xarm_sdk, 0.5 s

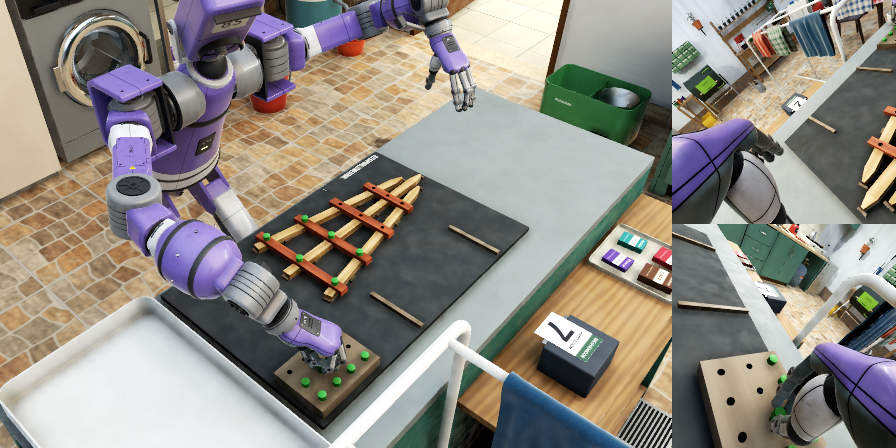R 702 -276 60, 0 0 -100, 79 62 0, 6, tips 15 36 124, 24 58 125, 7 57 125, -10 40 61. L 472 387 229, 0 0 -100, -97 25 0, 96, tips 15 12 123, 21 -106 124, 4 -106 125, -13 -107 122. Base. Camera 1214 -783 1007, -52 55 -65, 73 68 0
right.set_servo_cartesian([702.2, -275.9, 59.7, -179.9, 0.0, 128.2])
right.set_gripper_position(57)
right.move_thumb(15.2, 36.2, 124.3)
right.move_index(23.7, 57.9, 125.3)
right.move_middle(6.6, 57.5, 125.0)
right.move_ring(-9.8, 40.5, 60.8)
left.set_servo_cartesian([472.0, 387.4, 228.9, 179.9, 0.0, -104.3])
left.set_gripper_position(850)
left.move_thumb(15.1, 12.0, 123.1)
left.move_index(21.1, -105.7, 124.2)
left.move_middle(4.0, -106.2, 125.3)
left.move_ring(-12.5, -106.9, 121.5)
base.move(0.0, 0.0, 0.0)

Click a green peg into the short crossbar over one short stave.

right.set_servo_cartesian([678.8, -223.5, 97.6, -180.4, 0.1, 132.0])
right.set_gripper_position(0)
right.move_thumb(17.2, 51.8, 119.2)
right.move_index(22.6, 49.0, 122.3)
right.move_middle(5.6, 50.4, 122.0)
right.move_ring(-9.8, 41.5, 56.9)
left.set_servo_cartesian([471.7, 387.2, 229.3, 180.0, 0.0, -104.3])
base.move(-0.1, 0.0, 0.0)
